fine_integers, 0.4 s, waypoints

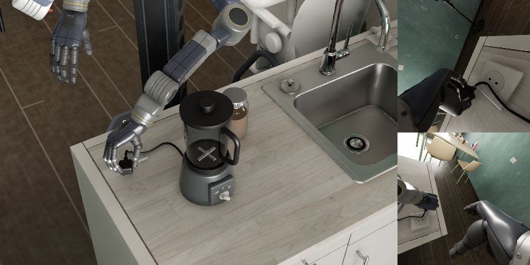R 578 27 273, 0 0 -100, 100 0 0, 96, tips 15 -12 123, 21 106 124, 4 106 125, -13 107 122, -28 104 102. L 678 163 41, 33 15 -93, -41 91 0, 29, tips 14 -25 124, 24 -68 126, 5 -70 126, -12 -61 121, -28 -63 109. Camera 1639 635 1196, -69 -19 -70, -26 97 -1
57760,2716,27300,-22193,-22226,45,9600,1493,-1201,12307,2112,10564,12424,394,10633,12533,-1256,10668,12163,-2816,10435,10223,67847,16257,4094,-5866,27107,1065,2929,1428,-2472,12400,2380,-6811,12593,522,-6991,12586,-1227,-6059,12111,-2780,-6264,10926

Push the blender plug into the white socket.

57754,2727,27313,-22201,-22215,61,9600,1492,-1200,12307,2112,10562,12425,393,10631,12533,-1256,10666,12164,-2816,10434,10224,65085,15574,6672,-8130,27183,1178,1462,2217,-7075,10098,1942,-3593,11173,435,-5192,11884,-1228,-6040,12104,-2780,-6332,10929
